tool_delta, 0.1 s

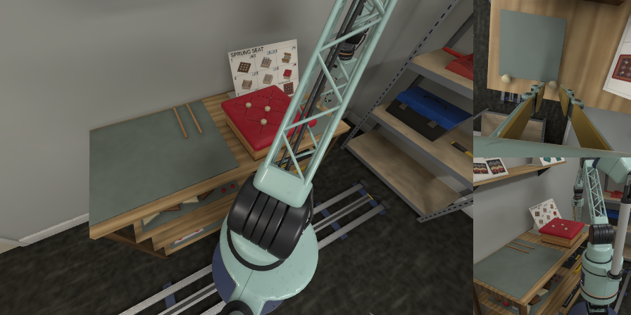R 488 631 866, 0 100 0, -48 0 88, 40. Base. Head -58 54. Camera 687, 0 81 59, 100 0 0

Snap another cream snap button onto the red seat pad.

R496500502500500500500 B500500500
